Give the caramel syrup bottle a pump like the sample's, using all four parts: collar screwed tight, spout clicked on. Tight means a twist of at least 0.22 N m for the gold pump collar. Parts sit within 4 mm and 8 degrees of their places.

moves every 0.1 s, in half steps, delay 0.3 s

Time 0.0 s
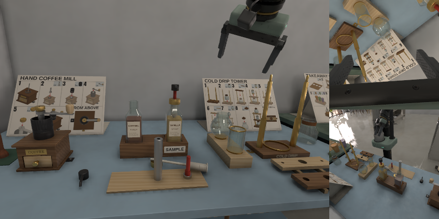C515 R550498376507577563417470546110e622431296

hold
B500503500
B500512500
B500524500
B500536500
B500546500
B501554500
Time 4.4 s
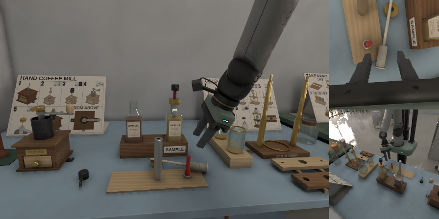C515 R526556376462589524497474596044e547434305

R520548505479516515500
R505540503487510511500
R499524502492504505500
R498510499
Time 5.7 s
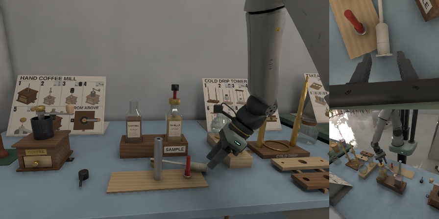C515 R536575379448585510519500598044e540448334

hold
hold
R500498500500500500460
R500500500500500500460
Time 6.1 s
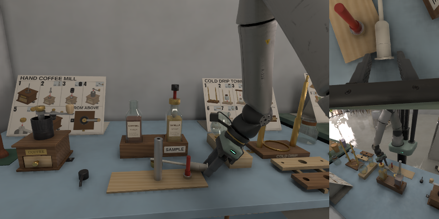C515 R533582379448585510519500598044e539452339

R500500500500500500469
hold
hold
hold
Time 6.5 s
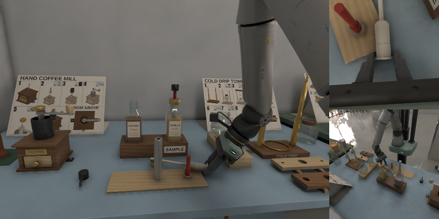C515 R533582379448585510519500598031e539452339

R500478500503498495500
R500454500507496488500
R495438501510494480500
R487430506514490473500e494448403
R479426508516488470500e495452396
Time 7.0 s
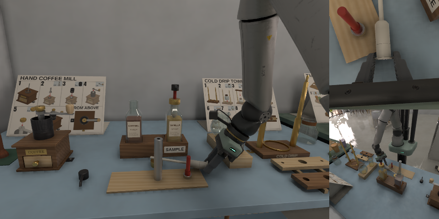C515 R533578379450586511518498598031e539450337

R471426508516490470500
R462426512514490469500
R454424514514488469500
R450426517513488468500
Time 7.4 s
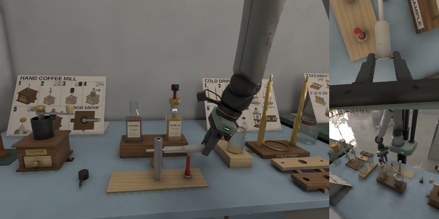C515 R530563380467593518509484598031e539439316

R447426517513488468500
R441424520513488468500e472500462
R440424522511490467500e457506471
R439424524509490466500e447512479
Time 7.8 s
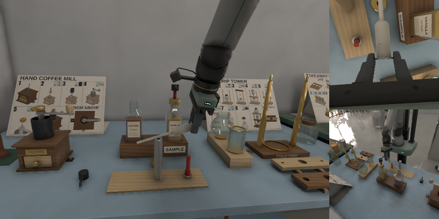C515 R520546383488596526495473596031e540434299

R439424526508488467500e438518486
R438426528508488467500
R439428531507490465500
R439428531507490465500
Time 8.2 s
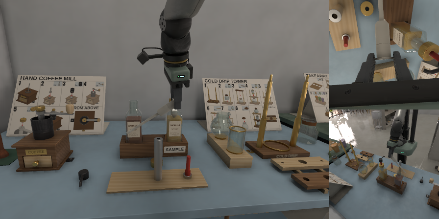C515 R506528388509594534479468593031e532435292

R443428533506488466500
R446430535505488465500
R448434536503490464500e426550525
R450438535502492466500e429554532
